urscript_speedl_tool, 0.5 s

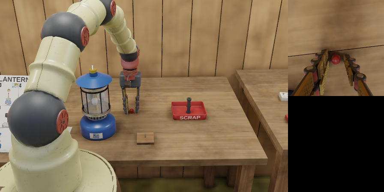R -68 801 1350, 0 100 0, 100 0 -7, 33. Base. Camera 825, -1 48 88, 100 1 0

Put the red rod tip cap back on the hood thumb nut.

speedl(in_tool([0.000, 0.000, 0.001, 0.00, 0.00, 0.00]), a=5)
rq_move(238)
set_base([0.000, 0.000, 0.000])
